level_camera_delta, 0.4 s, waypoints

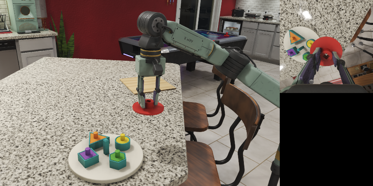R 37 329 732, 0 100 0, 96 0 27, 34. Base. Camera 514, 1 38 92, 100 -2 0

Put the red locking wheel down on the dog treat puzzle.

R499500499500500500492 B582544459
